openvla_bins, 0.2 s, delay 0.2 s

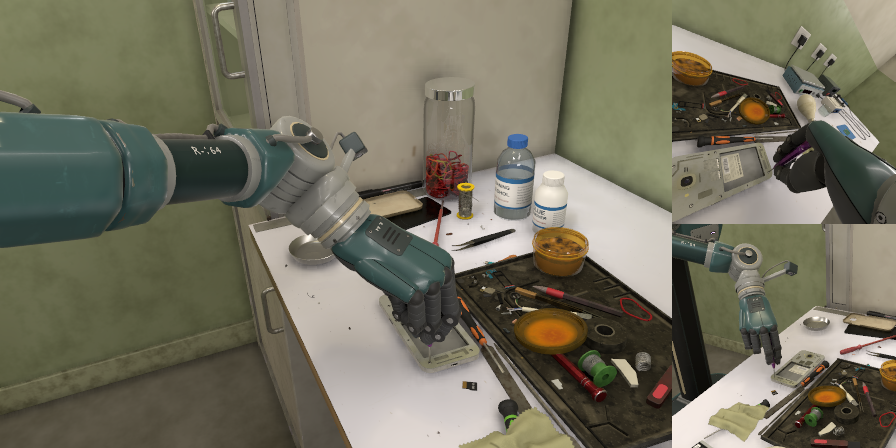R 94 107 594, 22 85 47, 87 4 -49, 0, tips 15 39 124, 24 55 126, 6 51 124, -10 41 61, -21 40 55. Camera 447, -8 -87 -49

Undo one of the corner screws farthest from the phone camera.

128 129 127 122 79 102 0 128 128 128 128 128 128 128 128 128 128 128 128 128 128 128
